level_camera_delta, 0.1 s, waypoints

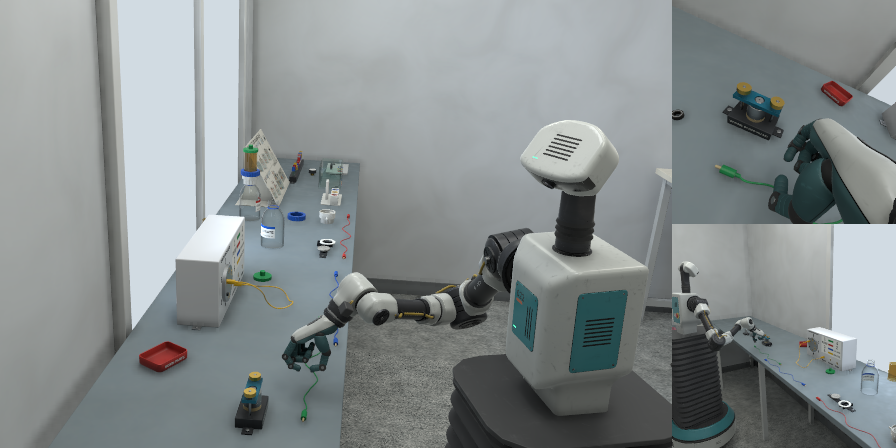R -26 824 1372, -2 96 -29, -100 0 8, 9, tips 18 30 106, 18 64 108, 7 43 74, -10 40 66, -21 39 59. Base. Camera 896, 2 32 95, 100 -5 0

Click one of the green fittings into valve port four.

R499501502500501501501t500499500i500501500m500500500r500501500l500500499 B500516499
